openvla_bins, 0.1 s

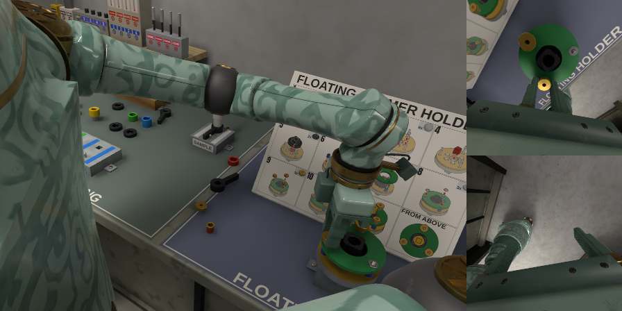R 115 367 13, -8 83 55, 19 56 -81, 110. L 164 130 568, -8 83 56, -8 55 -83, 24. Base. Camera 526, 8 -83 -55

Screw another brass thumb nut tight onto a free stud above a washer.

128 128 128 128 128 128 255 128 128 128 126 164 152 1 128 128 128
